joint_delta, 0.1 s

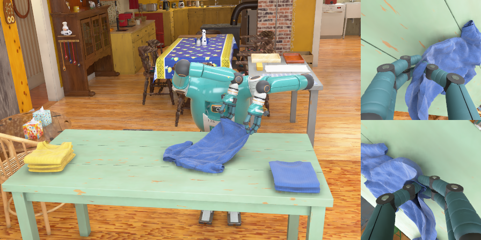R joints 152 27 -89 106 109 -93 -24, 379 48 910, 25 -28 -93, -59 71 -37, 0, tips 0 -6 143, 12 3 143, -12 7 145. L joints 121 83 -74 112 -77 72 7, 535 181 907, 22 -28 -93, 60 -72 36, 0, tips 0 5 143, 12 -6 145, -12 -7 145. Torso joints 325. Base. Camera 2356 140 1661, -92 -16 -35, -15 99 -4

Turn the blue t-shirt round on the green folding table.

R480479506502493530525500t500516490i500490495m500485493 L489520484524495507497500t500483491i500514493m500515493
